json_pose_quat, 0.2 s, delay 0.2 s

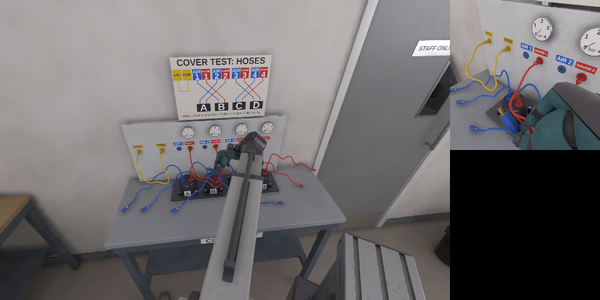R 319 -505 1105, 27 48 -83, 79 -60 -9, 0, tips 17 45 123, 16 61 122, 6 34 73, -8 29 63, -17 29 72. Base. Head -64 35. Camera -10 90 1696, 35 -74 -58, -90 -43 0
{"arm": {"position": [0.319, -0.505, 1.105], "rotation": [0.165, -0.862, -0.415, -0.239], "gripper": 0.000, "thumb": [0.017, 0.045, 0.123], "index": [0.016, 0.061, 0.122], "middle": [0.006, 0.034, 0.073], "ring": [-0.008, 0.029, 0.063], "little": [-0.017, 0.029, 0.072]}, "base": [0.000, 0.000, 0.000], "head": [-1.123, 0.615]}

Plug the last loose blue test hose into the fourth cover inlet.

{"arm": {"position": [0.334, -0.489, 1.078], "rotation": [0.167, -0.859, -0.421, -0.241], "thumb": [0.018, 0.065, 0.113], "index": [0.019, 0.044, 0.117], "middle": [0.007, 0.033, 0.071], "ring": [-0.008, 0.029, 0.062], "little": [-0.016, 0.029, 0.071]}}
